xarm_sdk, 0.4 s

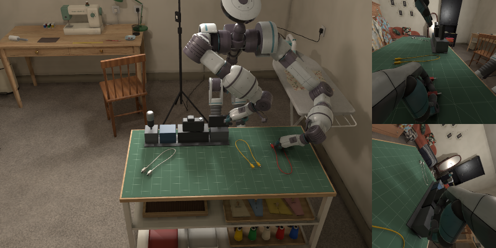R 551 -88 171, -45 -6 -89, -1 -100 7, 10, tips 24 37 133, 26 79 135, 9 55 93. L 565 211 0, -55 -7 -83, -13 99 0, 0, tips 24 -43 133, 27 -70 136, 9 -55 78. Base. Camera 2135 -477 1319, -81 6 -58, 8 100 -1
right.set_servo_cartesian([551.4, -87.9, 171.4, 175.4, 26.5, -2.6])
right.set_gripper_position(69)
right.move_thumb(24.3, 36.9, 133.1)
right.move_index(26.3, 79.1, 135.3)
right.move_middle(8.8, 54.9, 93.2)
left.set_servo_cartesian([565.4, 211.0, -0.1, 179.9, -33.9, -172.4])
left.set_gripper_position(0)
left.move_thumb(23.8, -43.2, 132.7)
left.move_index(27.0, -70.2, 135.7)
left.move_middle(8.5, -54.9, 78.2)
base.move(0.0, 0.0, 0.0)

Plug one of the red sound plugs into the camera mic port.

right.set_servo_cartesian([552.6, -79.3, 170.7, 175.4, 26.5, -2.6])
right.set_gripper_position(68)
right.move_thumb(24.2, 36.8, 132.8)
right.move_index(26.3, 78.6, 134.8)
right.move_middle(8.8, 55.0, 93.2)
left.set_servo_cartesian([577.3, 237.0, 12.3, 179.9, -33.9, -172.4])
left.move_thumb(27.3, -64.4, 121.2)
left.move_index(31.7, -49.7, 122.2)
left.move_middle(8.9, -56.2, 78.1)
base.move(0.1, 0.1, 0.0)
